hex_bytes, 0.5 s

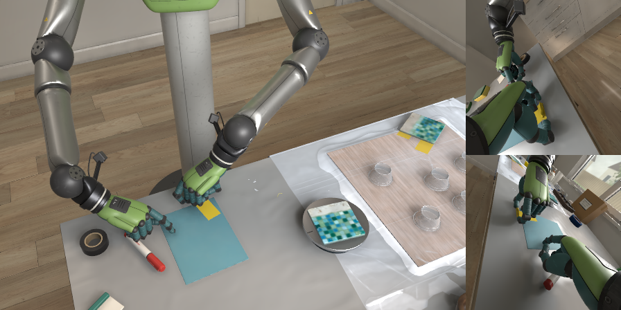R -221 850 618, 17 98 -4, 97 -18 -18, 0, tips 32 78 95, 29 110 121, 5 40 64, -10 37 59, -22 37 54. L -101 850 724, -2 100 -1, 89 2 45, 29, tips 16 -17 107, 16 -77 108, 6 -43 74, -10 -40 66, -21 -39 60. Camera 1598, -1 69 72, 100 2 0

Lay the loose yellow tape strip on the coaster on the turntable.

800800800800800800FFF800800800800800800800800800800800800800800800801801806800800800CA28117B17FC80E8447FF800800800800800800800800800
